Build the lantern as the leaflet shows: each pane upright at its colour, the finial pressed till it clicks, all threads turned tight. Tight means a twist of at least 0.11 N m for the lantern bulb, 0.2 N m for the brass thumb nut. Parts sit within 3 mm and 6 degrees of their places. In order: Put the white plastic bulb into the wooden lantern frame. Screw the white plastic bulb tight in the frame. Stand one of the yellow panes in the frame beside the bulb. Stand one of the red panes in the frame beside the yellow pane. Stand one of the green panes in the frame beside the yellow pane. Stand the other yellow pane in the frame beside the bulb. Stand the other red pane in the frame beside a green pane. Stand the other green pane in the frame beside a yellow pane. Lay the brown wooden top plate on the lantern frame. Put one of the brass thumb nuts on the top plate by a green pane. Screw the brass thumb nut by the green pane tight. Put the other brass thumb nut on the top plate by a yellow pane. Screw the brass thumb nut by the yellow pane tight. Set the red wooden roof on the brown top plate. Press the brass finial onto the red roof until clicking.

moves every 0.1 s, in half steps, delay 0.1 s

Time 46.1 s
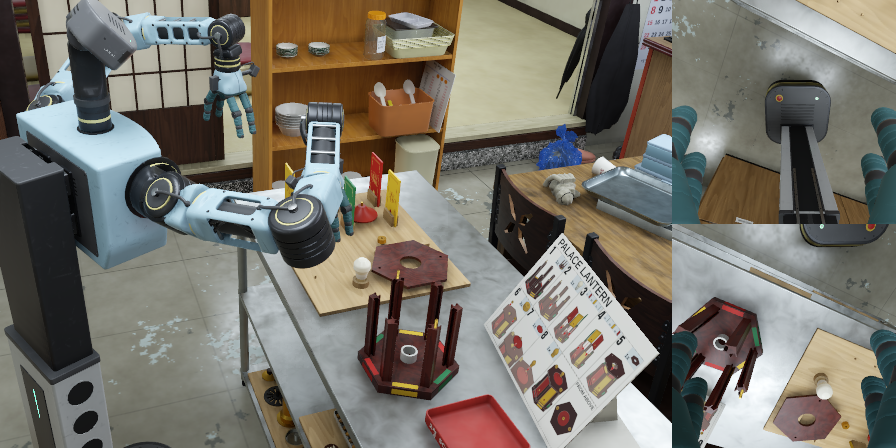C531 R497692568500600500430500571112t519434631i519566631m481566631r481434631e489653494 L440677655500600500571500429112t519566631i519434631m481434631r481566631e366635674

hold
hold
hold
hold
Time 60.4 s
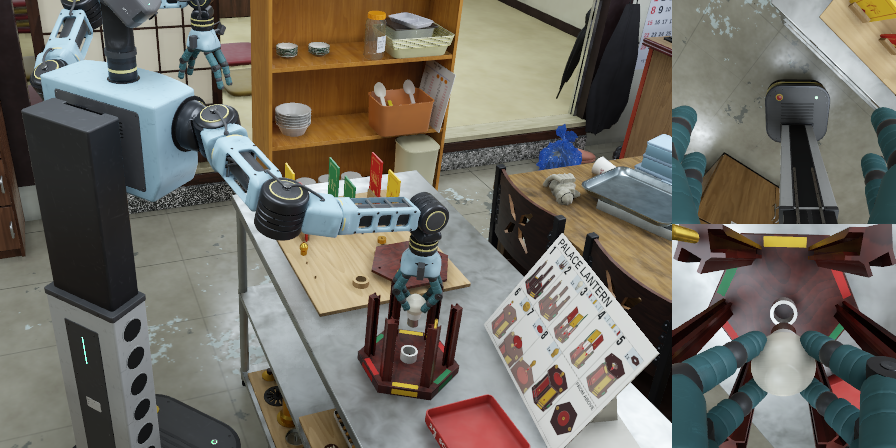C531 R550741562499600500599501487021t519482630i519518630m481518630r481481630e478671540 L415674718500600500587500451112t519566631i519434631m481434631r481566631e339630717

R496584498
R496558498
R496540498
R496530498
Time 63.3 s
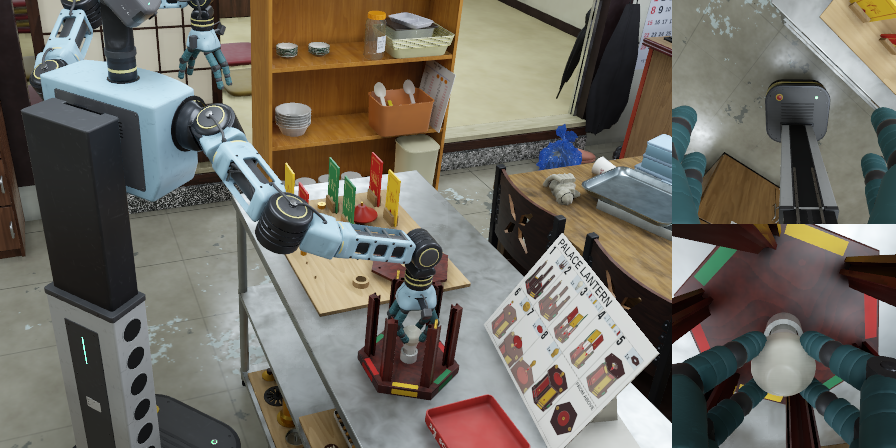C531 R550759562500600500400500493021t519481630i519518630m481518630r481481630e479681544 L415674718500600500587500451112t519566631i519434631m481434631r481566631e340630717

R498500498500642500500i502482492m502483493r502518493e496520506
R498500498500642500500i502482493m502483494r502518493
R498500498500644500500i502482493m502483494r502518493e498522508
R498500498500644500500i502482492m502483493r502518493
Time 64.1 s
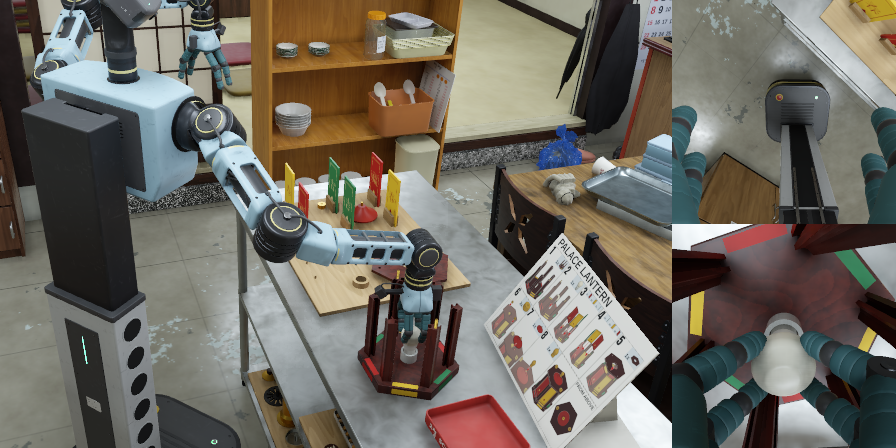C531 R550760562500600500501500600021t519481630i519518630m481518630r481481630e477687545 L415674718500600500587500451112t519566631i519434631m481434631r481566631e340630717

R498500498500634500500i502482493m502483494r502518493e494526512
R498500498500620500500i502482493m502483494r502518493
R498500498500590498500i502482492m502483493r502518493
R498500498500554498500i502482492m502483493r502518493
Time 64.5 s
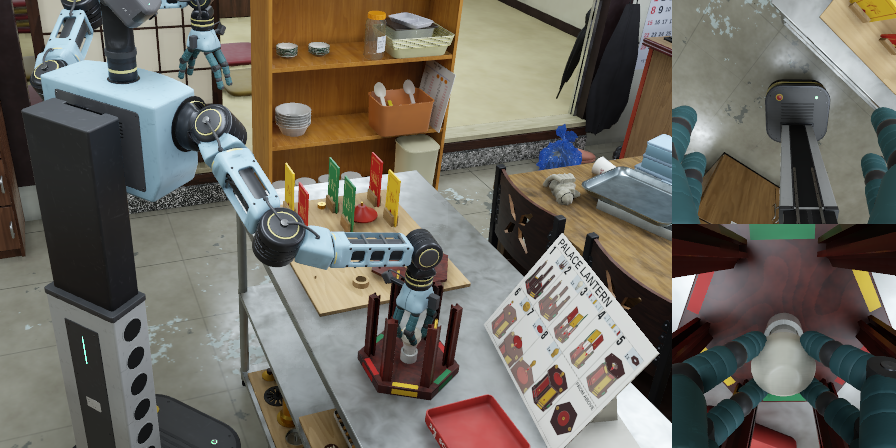C531 R550760562499600500569501572021t519481630i519518630m481518630r481481630e476691547 L415674718500600500587500451112t519566631i519434631m481434631r481566631e340630717

Ri502482492m502483493r502518493
Ri502482493m502483494r502518493
Ri502482493m502483494r502518493
Ri502482493m502483494r502518493
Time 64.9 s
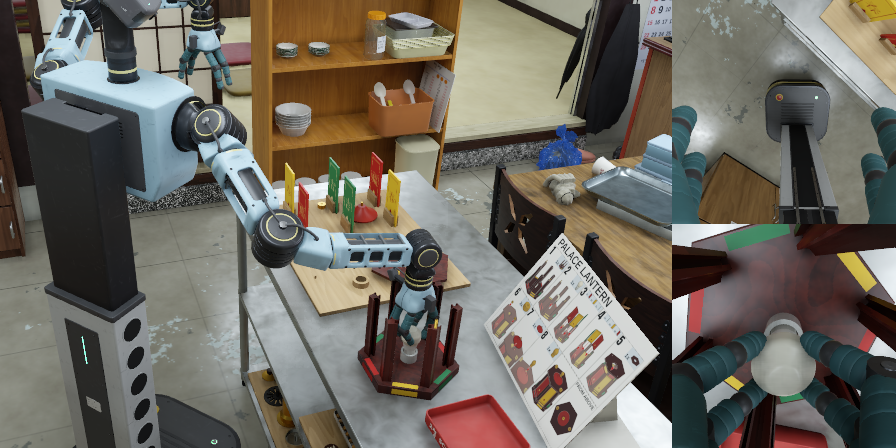C531 R550760562500600500580500560021t519481630i519518630m481518630r481481630e476692547 L415674718500600500587500451112t519566631i519434631m481434631r481566631e340630717

Rt499507498i501486495m501487495r501514495
Rt500502500i500495499m500496499r500505499
R498500498500498500500t500499500i500501500m500501500r500499500
Rt500497500i500503500m500503500r500497500
R498500498500494500500t500495500i500504500m500504500r500495500
R498500498500470500500
R498498498500438500500i500502500m500503500e502492498
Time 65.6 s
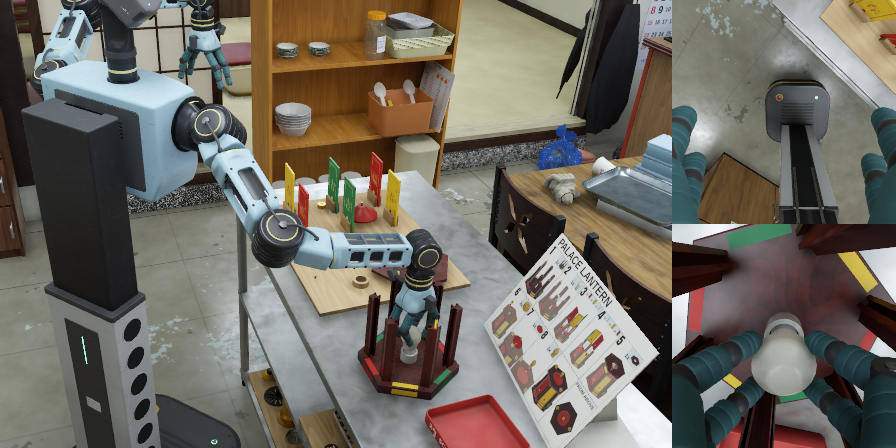C531 R550760562500600500579500562029t519477631i519522631m481522631r481477631e476692547 L415674718500600500587500451112t519566631i519434631m481434631r481566631e340630717

R496496500500404500500
R496496500500380500500m500501500e504480492
R496496500500368500500
R498496500500362500500e508478492
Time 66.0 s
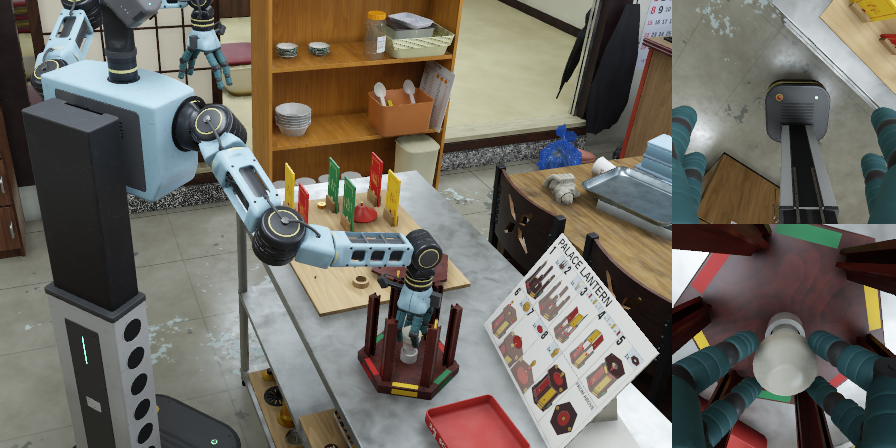C531 R550760562500600500535500594032t519476631i519524631m481524631r481475631e476690546 L415674718500600500587500451112t519566631i519434631m481434631r481566631e339630717

R498496500500360500500i500501500m500501500
R498496500500358500500t500499500i500502500r500499500e506482496
R498496500500358500500m500502500
R496496500500360500500e506484496
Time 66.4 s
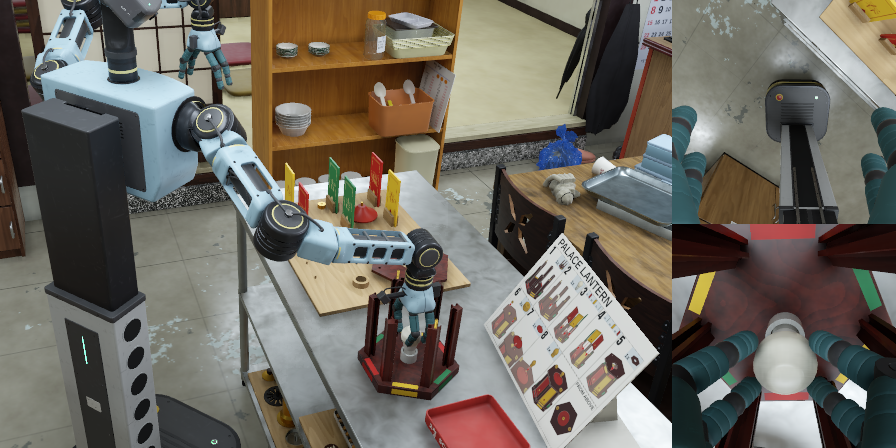C531 R550759562500600500456500590033t519475631i519525631m481525631r481475631e477686545 L415674718500600500587500451112t519566631i519434631m481434631r481566631e340630717

R496496500500360500500
R498496500500360500500e506482496
R498496500500358500500t500499500
R496496498500358500500e504486498
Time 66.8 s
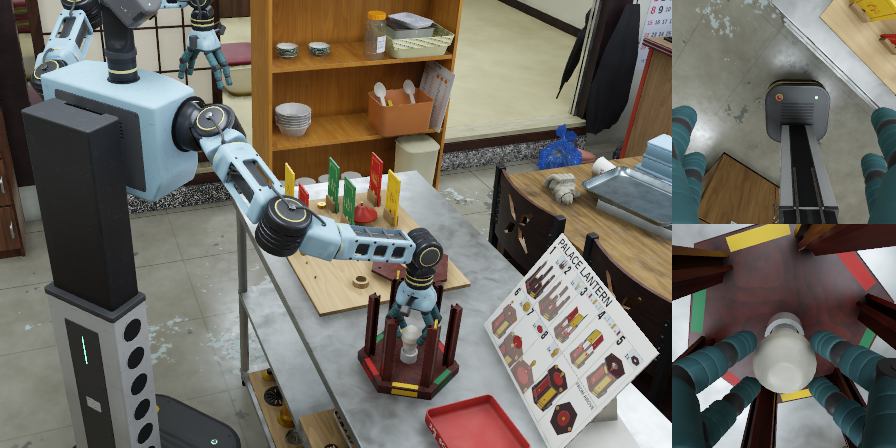C531 R550759562500600500405500531035t519475631i519526631m481526631r481475631e479682544 L415674718500600500587500451112t519566631i519434631m481434631r481566631e339630717

R498496500500358498500
R498496500500360498500e502490498
R498496500500360500500
R496496498500360500500e504490498
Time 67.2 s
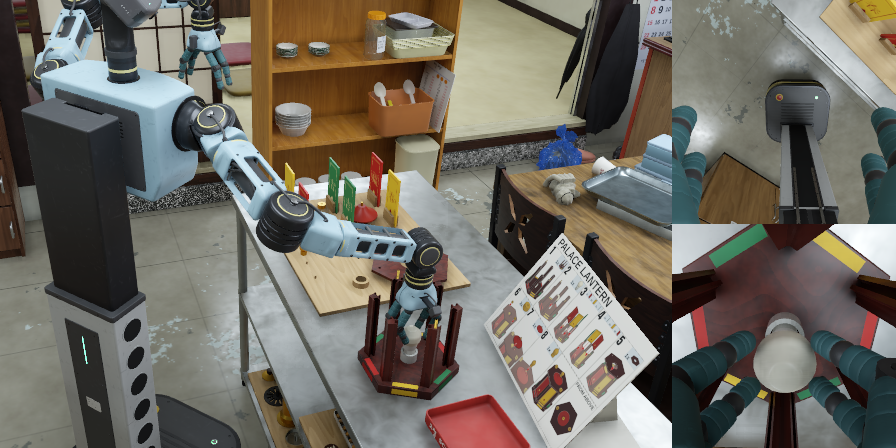C531 R550759562500600500413500452036t519474631i519526631m481526631r481475631e479680544 L415674718500600500587500451112t519566631i519434631m481434631r481566631e339630717

R498496500500358500500
R498498500500358498500e502492498
R498496500500358498500
R496496500500362500500e502494500
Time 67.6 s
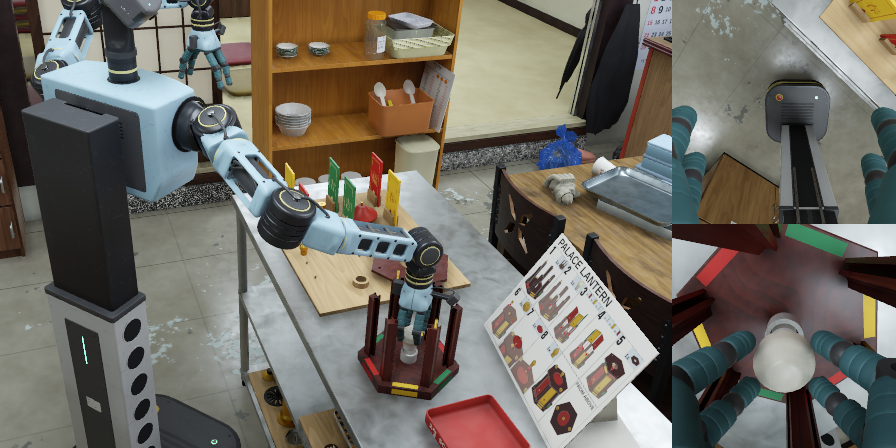C531 R550759562500600500475500403036t519474631i519526631m481526631r481475631e480678543 L415674718500600500587500451112t519566631i519434631m481434631r481566631e339630717

R496496500500374500500
R496496498500394500500t500504500i500495500m500496500r500504500
R498498498500430500500
Rt500504500r500504500
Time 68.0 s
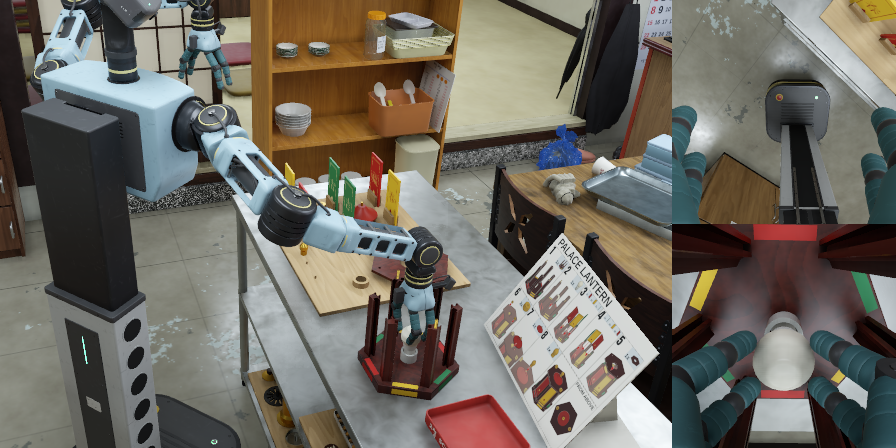C531 R550758562500600500543500410032t519476631i519524631m481525631r481476631e480676543 L415674718500600500587500451112t519566631i519434631m481434631r481566631e339630717

R498498500t500504500i500496500m500496500r500504500
Rt500504500i500497500m500496500r500504500
Ri500497500
R498498500500506500500t500501500i500496499m500497499r500504499
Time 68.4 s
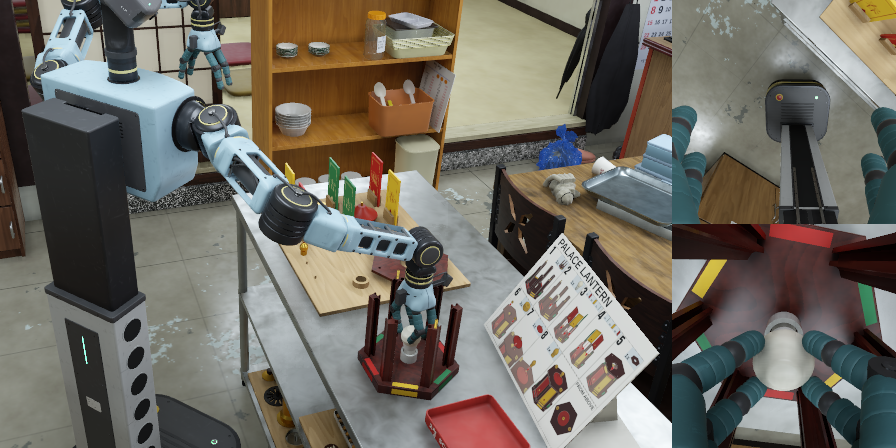C531 R550758562500600500552500414023t519480631i519520631m481520631r481480631e481675543 L415674718500600500587500451112t519566631i519434631m481434631r481566631e339630717

R498498498500532500500t500504498i500490496m500491497r500510496e500508502
R498498498500564500500t500509497i500484494m500485495r500516494
R496498500500598500500m500486495r500516494e494510500
R496498500500622498500t499509497i500486495m500486495r500516494
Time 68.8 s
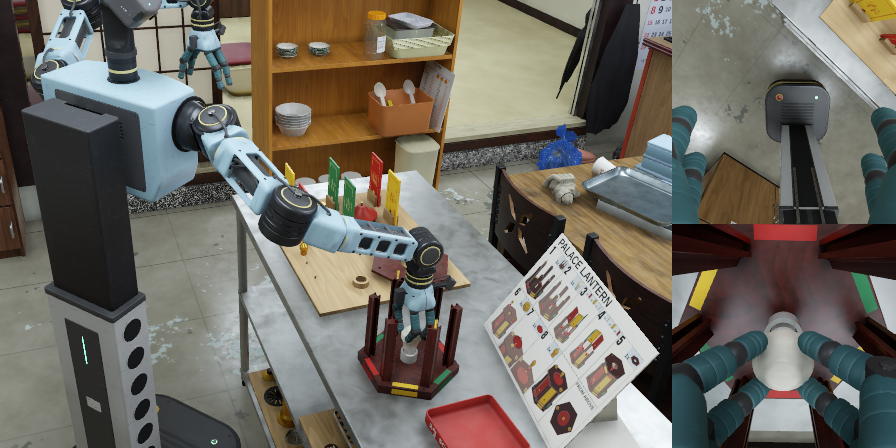C531 R550758562500600500532500405018t519482630i519516630m481517630r481481630e481676543 L415674718500600500587500451112t519566631i519434631m481434631r481566631e339630717

R498498500500634498500i500485494r500517493e498514502
R498498500500640500500m500486494
R498498500500642500500e496516504
R498498500500644500500
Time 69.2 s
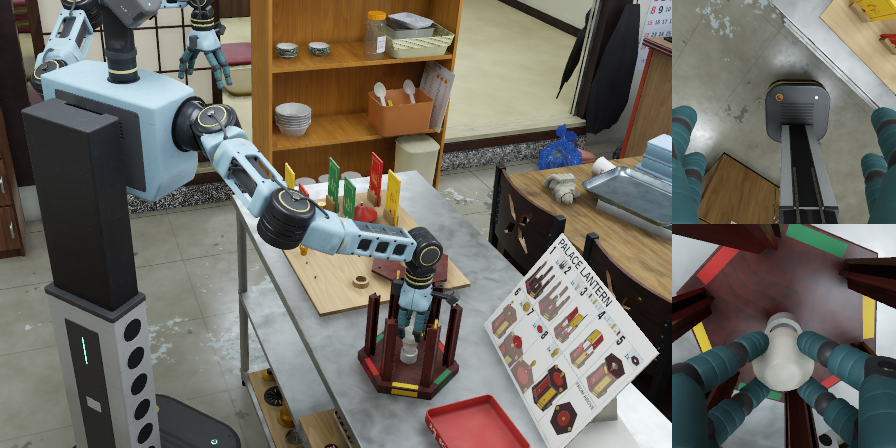C531 R550758562500600500457500410017t519483630i519516630m481517630r481482630e480678543 L415674718500600500587500451112t519566631i519434631m481434631r481566631e339630717

R498498500500644500500e494512502
R498498500500644500500
R498498500500644498500e496514502
R498498500500644500500e494518504
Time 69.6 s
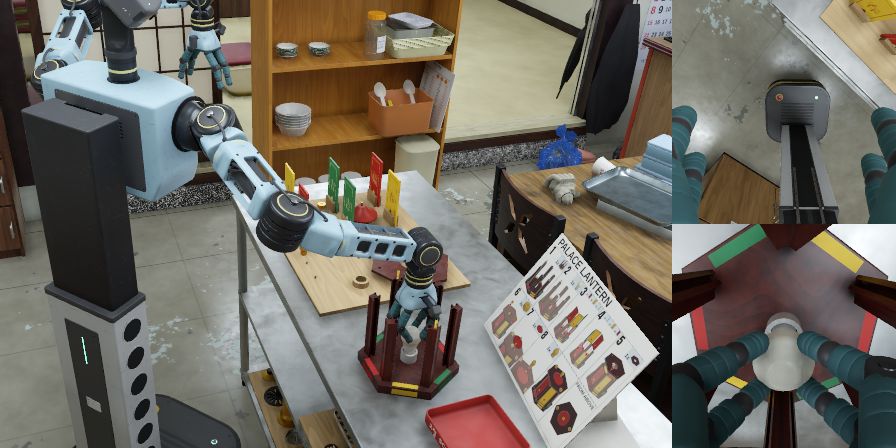C531 R550759562500600500405500470017t519483630i519516630m481517630r481482630e479680544 L415674718500600500587500451112t519566631i519434631m481434631r481566631e339630717

R498498500500644500500
R498498500500644500500e496520506
R498498498500644500500
R498498498500644498500e496522506
